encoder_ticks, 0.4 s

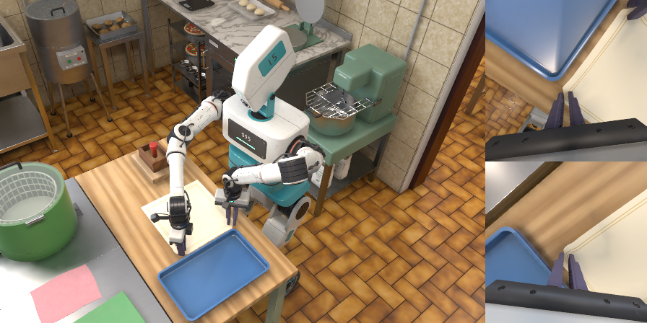R joints 98 -13 -115 42 -65 79 104, 548 60 873, 0 0 -100, -81 -59 0, 12. L joints 127 19 -131 128 108 -50 125, 316 95 873, 0 0 -100, 59 -81 0, 12. Torso joints 325. Base. Camera 1121 855 2266, -54 -48 -69, -69 72 4
3164,1905,741,2531,1311,2944,3236,12,3497,2269,559,3501,3272,1480,3469,12,325,0,0,2048

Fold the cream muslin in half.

3168,1915,741,2558,1310,2934,3250,6,3495,2261,557,3495,3267,1478,3473,5,324,0,0,2048
